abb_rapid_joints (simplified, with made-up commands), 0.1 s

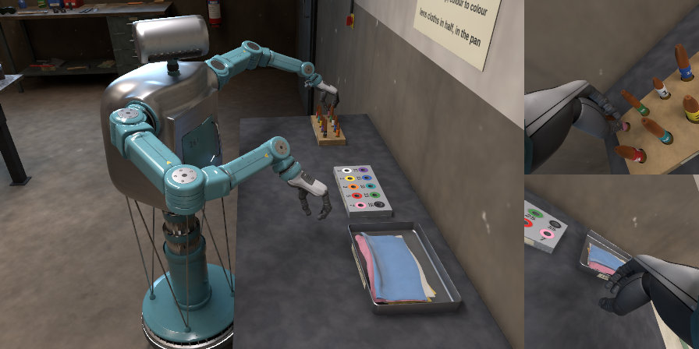R joints 85 33 -85 103 41 -77 73, 571 -115 122, 7 0 -100, 100 0 7, 20, tips 15 29 124, 21 64 125, 4 64 125. L joints 68 94 -87 60 122 -28 -24, 381 757 77, 7 4 -100, -91 -41 -8, 4, tips 16 -35 123, 21 -50 125, 4 -57 125. Torso joints 313. Base. Camera 825 -1049 846, -35 78 -52, 92 39 -3
T_ROB_R: MoveAbsJ [85.2,32.9,-84.8,102.6,41.2,-77.1,73.3], v10, fine, tool0;
T_ROB_R: g_MoveTo 20.2;
T_ROB_R: Set_thumb [15.5,28.9,124.2];
T_ROB_R: Set_index [21.1,64.1,125.4];
T_ROB_R: Set_middle [4.2,64.1,125.4];
T_ROB_L: MoveAbsJ [67.8,93.7,-87.4,60.2,122.4,-28.2,-24.0], v10, fine, tool0;
T_ROB_L: g_MoveTo 3.5;
T_ROB_L: Set_thumb [15.6,-35.3,123.5];
T_ROB_L: Set_index [21.1,-50.5,125.0];
T_ROB_L: Set_middle [3.7,-57.2,125.3];
Set_torso [312.9];
Set_base [0.0,0.0,0.0];

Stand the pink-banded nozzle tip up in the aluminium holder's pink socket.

T_ROB_R: g_MoveTo 20.5;
T_ROB_R: Set_thumb [15.4,28.8,124.2];
T_ROB_R: Set_middle [4.1,64.3,125.5];
T_ROB_L: MoveAbsJ [68.2,94.6,-85.9,60.9,120.1,-29.6,-22.5], v60, fine, tool0;
T_ROB_L: g_MoveTo 0.0;
T_ROB_L: Set_thumb [15.7,-43.9,120.7];
T_ROB_L: Set_index [20.1,-46.5,122.7];
T_ROB_L: Set_middle [4.2,-51.6,122.7];
